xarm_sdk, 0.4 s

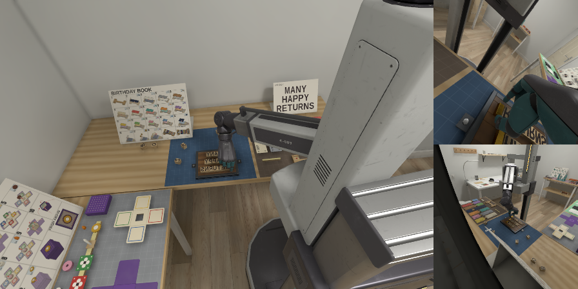R 348 311 38, 0 1 -100, -99 12 0, 14, tips 16 24 122, 15 71 123, 6 35 82, -8 31 75, -18 31 66. Base. Camera -271 419 848, 69 -6 -72, -17 -98 -8
arm.set_servo_cartesian([348.4, 311.5, 38.3, 179.8, 0.4, -96.9])
arm.set_gripper_position(131)
arm.move_thumb(15.7, 23.7, 121.7)
arm.move_index(15.2, 71.3, 122.8)
arm.move_middle(6.4, 34.9, 82.3)
arm.move_ring(-8.4, 30.7, 74.5)
arm.move_little(-17.8, 30.7, 66.3)
base.move(0.0, 0.0, 0.0)

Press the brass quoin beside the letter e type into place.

arm.set_servo_cartesian([357.1, 311.1, 53.2, 182.2, 0.2, -96.9])
arm.set_gripper_position(140)
arm.move_thumb(15.2, 23.0, 121.7)
arm.move_index(15.0, 70.7, 122.8)
arm.move_middle(6.4, 35.9, 85.0)
arm.move_ring(-8.4, 31.2, 76.6)
arm.move_little(-17.9, 31.9, 69.1)
base.move(0.1, 0.0, 0.0)
